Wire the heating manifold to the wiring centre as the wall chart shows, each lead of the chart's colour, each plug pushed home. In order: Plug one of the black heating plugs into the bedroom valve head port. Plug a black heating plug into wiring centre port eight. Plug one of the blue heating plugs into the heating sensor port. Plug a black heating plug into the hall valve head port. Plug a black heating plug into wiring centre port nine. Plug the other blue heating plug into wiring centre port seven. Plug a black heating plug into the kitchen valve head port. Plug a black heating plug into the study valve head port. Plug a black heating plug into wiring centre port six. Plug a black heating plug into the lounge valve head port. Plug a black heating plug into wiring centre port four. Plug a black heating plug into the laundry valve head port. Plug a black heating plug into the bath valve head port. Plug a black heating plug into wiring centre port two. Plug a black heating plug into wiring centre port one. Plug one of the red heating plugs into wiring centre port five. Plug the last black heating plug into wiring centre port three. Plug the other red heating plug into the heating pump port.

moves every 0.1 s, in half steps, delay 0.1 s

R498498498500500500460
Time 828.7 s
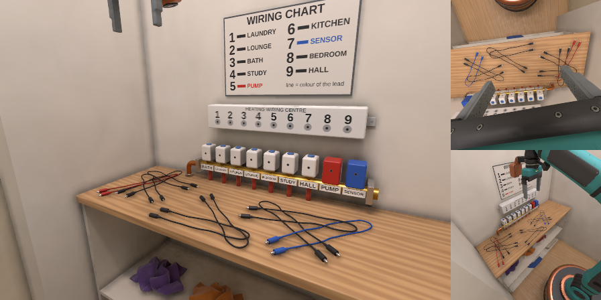C515 R450469402500600500409500542110

R506510499502504498460
R520532500509508496460
R542566503513518495460
R564602505516530493464
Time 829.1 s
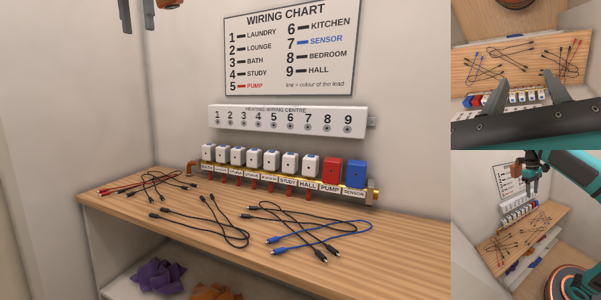C515 R451470402501600501410500543058

R584628507511544494500
R596646508504552499500
R605652507497558505500
R609654508489560512500
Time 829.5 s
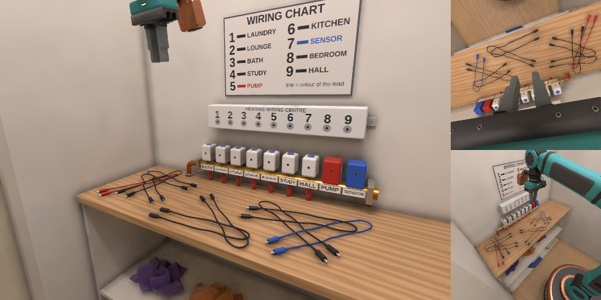C515 R463490403504600506421499562022

R611654508486562518500
R613652507485564521500
R613652507485564525500
R613650507486564528500
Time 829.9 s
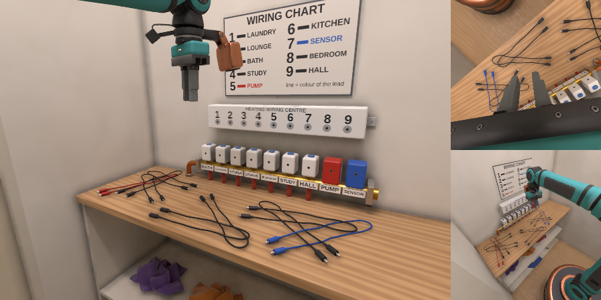C515 R478510405497600501442498581022

R613650509488562530500
R612650511492562531500
R614650513494560531500
R615648516496558530500
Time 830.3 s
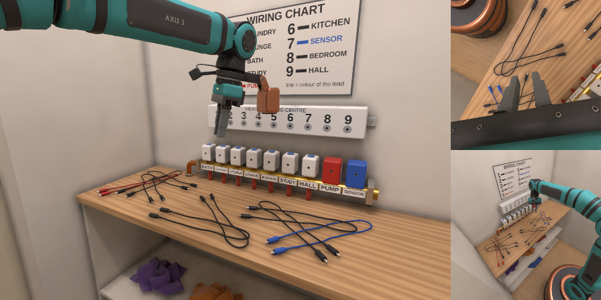C515 R495533406481598498472497596022

R616646522496552530500
R614644530496548530500
R605638536496538528500
R590630539497530526500
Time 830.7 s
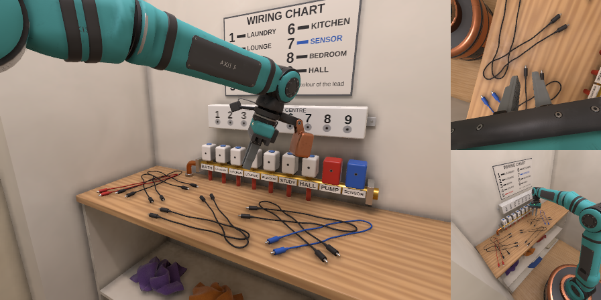C515 R515558410463593504504497600022

R563612533498520520500
R532592525
R511564515499506506500
hold
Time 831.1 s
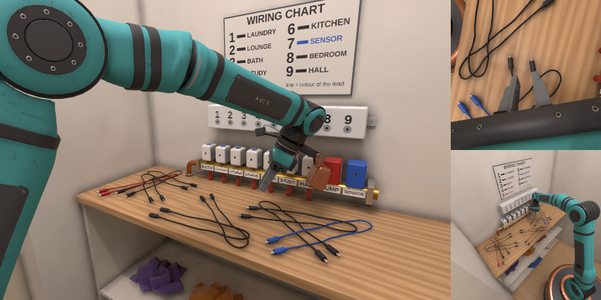C515 R525576415454588507515500599022

R497516504
hold
hold
hold
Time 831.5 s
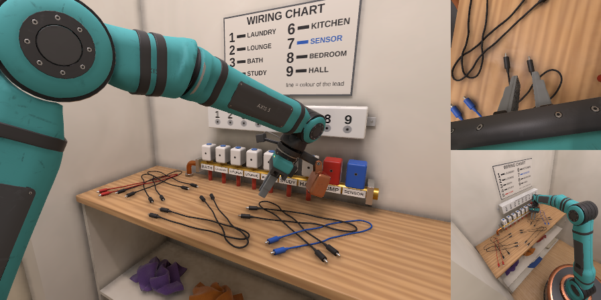C515 R525579415453588508516500599022

hold
hold
hold
R496494497
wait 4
R484512509
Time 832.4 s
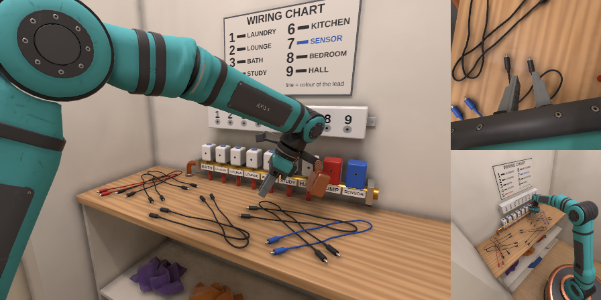C515 R525579415454588508516500599022

R472528519500502500500
R465546523
R469554520
R479552512500502500500
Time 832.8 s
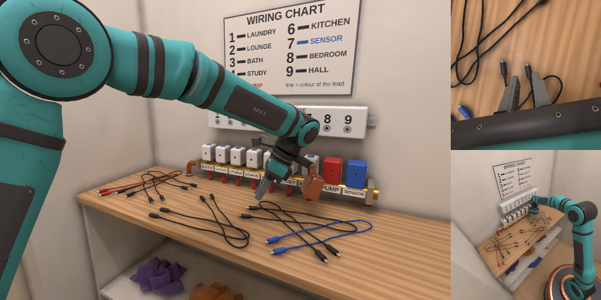C515 R521583418453588508516500599022

R489546506
R494534501
R496524499
hold
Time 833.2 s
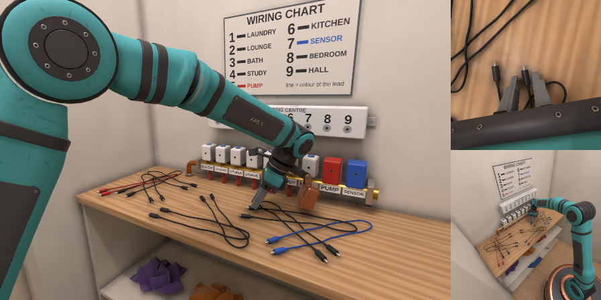C515 R520591419453588508517500599022

hold
hold
hold
R498498500500500498478
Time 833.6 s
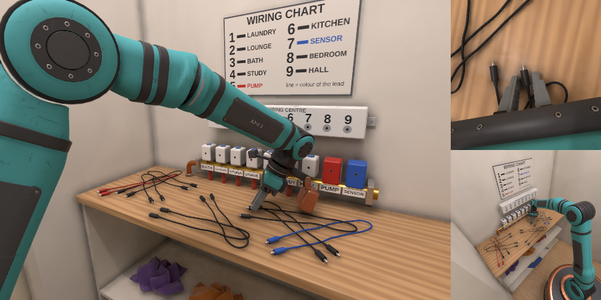C515 R520592419453588508517500599022

hold
hold
R498498498500500500500
R498494498
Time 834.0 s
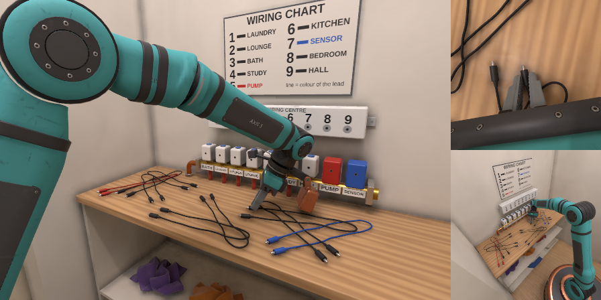C515 R520592419454588508517500599012

R496472497500504500500
R496446497500514498500
R495424497502544498500
R496414499505574497500
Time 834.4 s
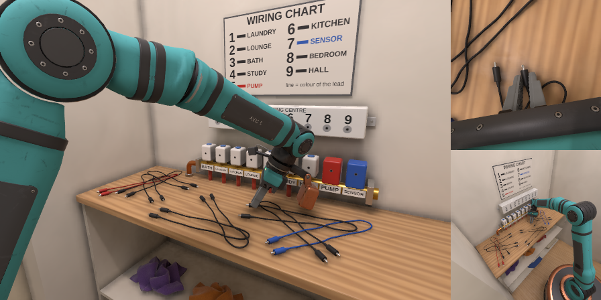C515 R520588419454588510521500598012

R499418506505602497500
R503426513505616497500
R510434520502624498500
R513440525502626500500
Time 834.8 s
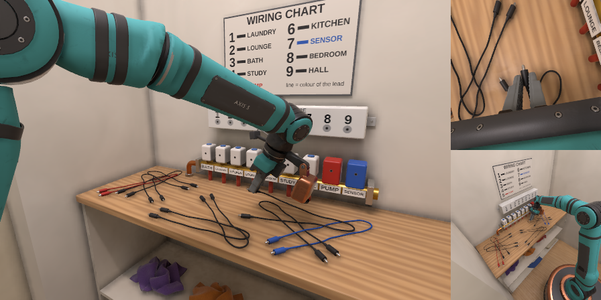C515 R519578419464589529559498581012

R517442528502626502500
R516444530502626502500
R518446532502624502500
R517448534502620502500
